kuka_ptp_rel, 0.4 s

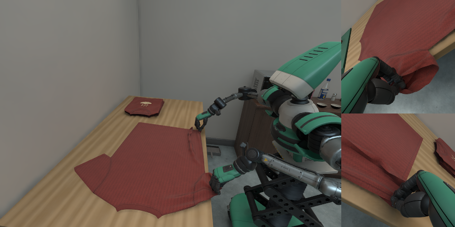R joints 76 68 -71 125 47 -71 61, 514 -214 824, 0 0 -100, 100 -1 0, 0, tips 16 46 123, 22 52 126, 5 52 125, -13 51 122, -28 53 109. L joints 88 92 -86 138 51 -59 58, 441 283 824, -1 -1 -100, -100 -1 1, 0, tips 11 -56 117, 22 -52 125, 3 -61 127, -13 -53 122, -28 -54 109. Torso joints 164. Base. Camera 603 891 1434, 10 -90 -42, -99 -13 4

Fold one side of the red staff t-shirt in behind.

R: PTP_REL {A1 -0.11, A2 0.40, A3 0.00, A4 0.82, A5 0.02, A6 -0.57, A7 0.17}
R: GRIP(13.8)
R: SET_thumb({thumb_x -0.8, thumb_y -10.8, thumb_z 1.0})
R: SET_index({index_x -1.0, index_y 7.6, index_z -1.8})
R: SET_middle({middle_x -1.6, middle_y 9.4, middle_z -0.2})
R: SET_ring({ring_x 0.0, ring_y 6.3, ring_z -0.1})
R: SET_little({little_x 1.5, little_y 6.3, little_z -0.1})
L: PTP_REL {A1 -0.20, A2 0.66, A3 -0.05, A4 0.82, A5 -0.30, A6 0.06, A7 0.30}
L: GRIP(26.0)
L: SET_thumb({thumb_x 2.8, thumb_y 18.3, thumb_z 2.3})
L: SET_index({index_x -1.5, index_y -11.2, index_z 1.3})
L: SET_middle({middle_x 0.9, middle_y -5.1, middle_z -0.3})
L: SET_ring({ring_x 0.0, ring_y -5.3, ring_z -0.5})
L: SET_little({little_x 1.0, little_y -8.0, little_z 0.0})
